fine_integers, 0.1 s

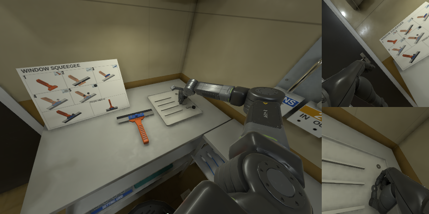R 500 -588 800, 1 0 -100, 78 -63 0, 7, tips 18 31 106, 18 62 108, 6 43 72, -10 40 63, -21 39 57. L 528 271 961, 53 -4 -85, -85 7 -53, 96, tips 15 12 123, 21 -106 124, 4 -106 125, -13 -107 122, -28 -104 102. Base. Head -39 36. Camera 124 -55 1300, 55 -50 -67, -62 -78 8
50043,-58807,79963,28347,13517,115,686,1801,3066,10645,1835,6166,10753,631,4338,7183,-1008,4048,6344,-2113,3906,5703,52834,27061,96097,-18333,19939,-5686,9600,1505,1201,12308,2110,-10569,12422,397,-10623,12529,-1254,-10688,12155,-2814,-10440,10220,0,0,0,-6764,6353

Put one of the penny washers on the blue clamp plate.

50051,-58829,80425,28346,13524,107,0,1812,3310,10488,1901,5632,10548,631,4339,6880,-1012,4055,6143,-2020,4006,5436,52851,27035,96099,-18340,19939,-5703,9600,1500,1194,12310,2112,-10563,12425,396,-10616,12531,-1257,-10692,12153,-2815,-10436,10223,-3,4,0,-6761,6352
